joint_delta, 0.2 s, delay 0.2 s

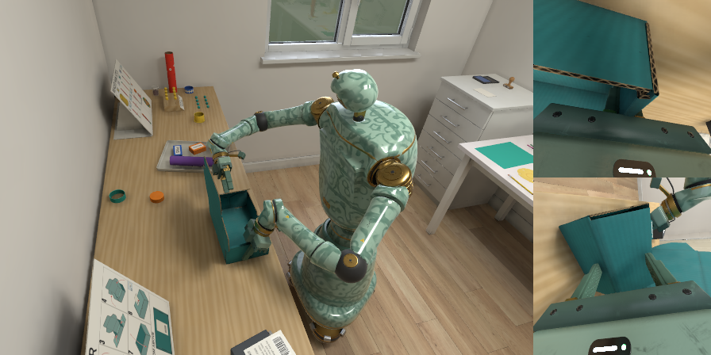R joints 68 44 -59 90 136 -71 46, 547 -100 105, 0 87 -50, -1 50 87, 77. L joints 74 38 -75 110 75 -101 100, 556 156 25, 45 0 -90, -1 100 0, 9. Torso joints 242. Base. Camera 792 872 972, -30 -72 -62, -94 33 6

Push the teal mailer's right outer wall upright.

R635461377529357428719493 L488500496501469515499491 B500500500
